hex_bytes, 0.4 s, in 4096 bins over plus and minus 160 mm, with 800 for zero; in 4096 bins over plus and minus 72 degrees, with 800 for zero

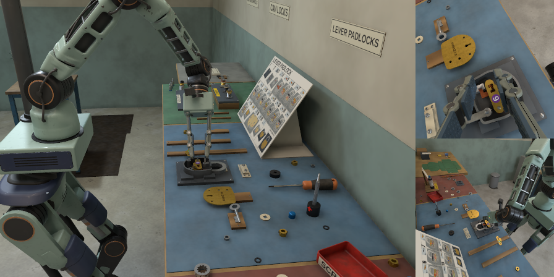R -19 503 978, 3 76 -65, -100 6 2, 32. Base. Camera 590, 1 43 90, 100 -1 0

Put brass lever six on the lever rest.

6FE8587EC85C85E726C48800800800
